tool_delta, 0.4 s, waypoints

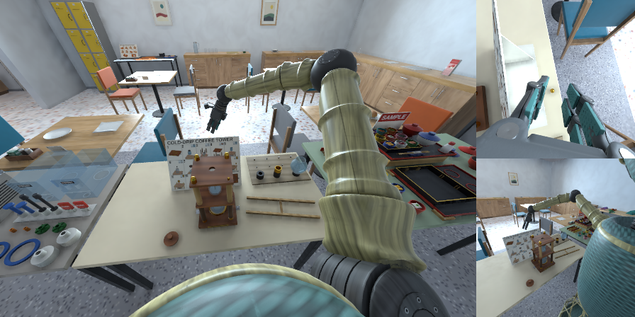R -154 486 845, -39 91 14, 35 0 94, 36. Base. Head -27 41. Camera 771, 0 66 76, 100 0 0

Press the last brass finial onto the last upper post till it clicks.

R464509594522531464500
